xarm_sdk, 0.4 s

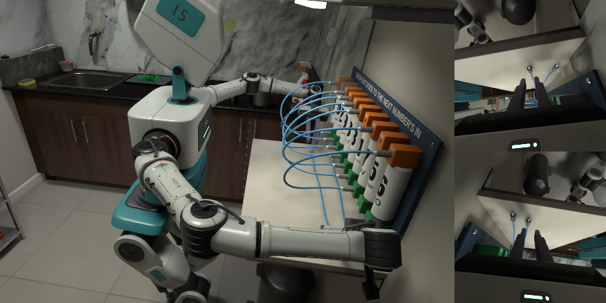R 547 -290 54, 0 76 -65, -100 0 0, 23. L 557 267 55, -2 -84 -55, 100 -3 1, 23. Base. Camera 326 -859 582, -10 87 -48, 99 14 4
right.set_servo_cartesian([546.7, -290.0, 54.3, -179.7, 49.6, -89.5])
right.set_gripper_position(154)
left.set_servo_cartesian([557.0, 266.5, 54.6, 179.3, 56.7, 87.6])
left.set_gripper_position(154)
base.move(0.0, 0.0, 0.0)

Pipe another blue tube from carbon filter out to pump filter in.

right.set_servo_cartesian([555.6, -285.9, 52.2, -179.9, 50.1, -90.1])
left.set_servo_cartesian([559.4, 264.7, 51.7, 179.9, 57.1, 88.6])
base.move(-0.2, 0.0, 0.0)
